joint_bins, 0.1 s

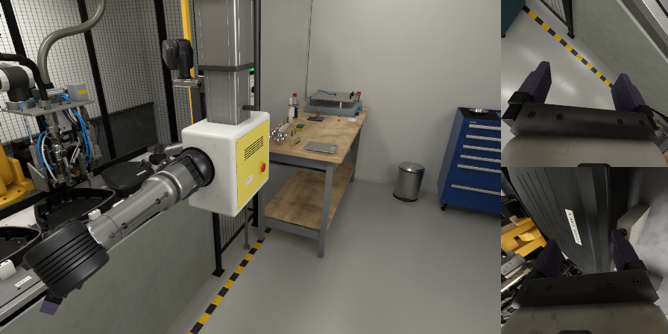R joints 64 38 -79 61 47 -38 -49, 742 -350 102, 68 -2 -73, -73 2 -68, 75. L joints 56 102 -95 136 -155 54 93, 307 499 153, 48 27 -84, 50 -86 0, 94. Torso joints 441. Base. Camera -466 859 837, 38 -83 -41, -91 -41 -1

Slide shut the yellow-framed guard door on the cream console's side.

128 136 129 144 124 121 135 204 128 128 128 128 128 128 129 255 128 128 128 128
